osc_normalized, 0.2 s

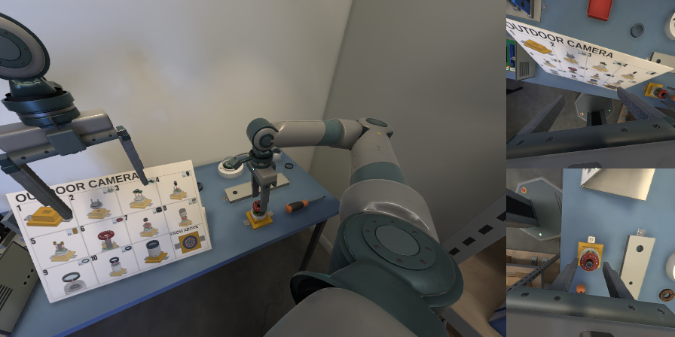R 398 -368 97, 0 0 -100, 93 -37 0, 60. L 522 -20 289, 0 0 -100, 0 -100 0, 128. Base. Camera 117 -63 553, 57 -56 -60, -70 -72 0

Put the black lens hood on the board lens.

[0.133, -0.118, 0.080, 0.015, -0.030, -0.170, 0.06, 0.000, 0.000, 0.000, 0.000, 0.000, 0.000, -1.00, 0.000, 0.000, 0.000]
